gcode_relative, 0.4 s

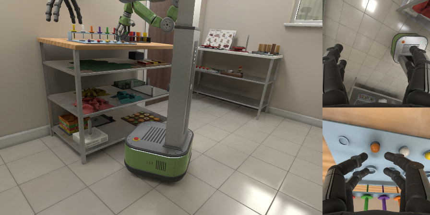R 422 -185 915, 33 -8 -94, 24 97 0, 31, tips 18 -24 146, 18 24 147, -18 23 146, -18 -23 146. L 333 505 987, 0 0 -100, 0 -100 0, 126, tips 18 74 147, 18 -74 147, -18 -74 147, -18 74 147. Base. Camera -342 1299 962, 25 -91 -34, -95 -29 7

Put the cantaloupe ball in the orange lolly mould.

T1 G91 G1 X-1.6 Y-1.2 Z-9.1 A0.0 B0.0 C0.0 S23.5
T1 M100 (thumb) 0.0 4.1 0.0
T1 M100 (index) 0.0 -5.4 0.2
T1 M100 (middle) 0.0 -4.7 -0.2
T1 M100 (ring) 0.0 4.7 -0.1
